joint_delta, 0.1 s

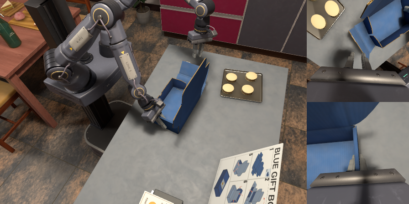R joints -43 65 -45 111 -33 -15 58, 535 -129 876, 55 -1 -84, -3 -100 0, 9. L joints 21 39 25 83 -26 63 -28, 532 234 1010, 0 -22 -97, -62 -76 17, 22. Torso joints 584. Base. Camera 830 -576 1759, -37 48 -79, 86 50 -10

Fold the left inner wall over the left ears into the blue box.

R492523488500519479501498 L537516491486538493520500 B500500500
